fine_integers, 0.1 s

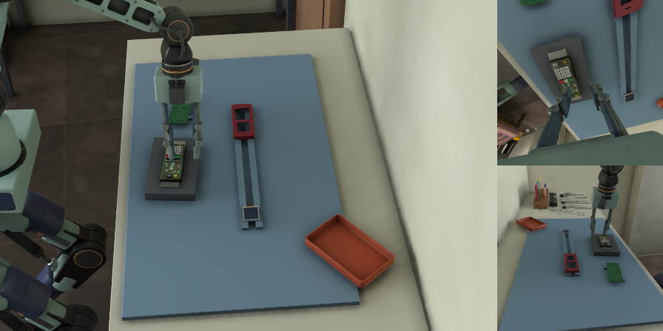R 468 -47 91, 0 -25 -97, 100 -4 1, 41. Camera 611 -1369 1319, 0 72 -70, 100 -2 -2
46819,-4727,9107,21259,20367,-2614,4129

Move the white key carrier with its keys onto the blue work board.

44687,-2582,8407,21370,20160,-3017,4131
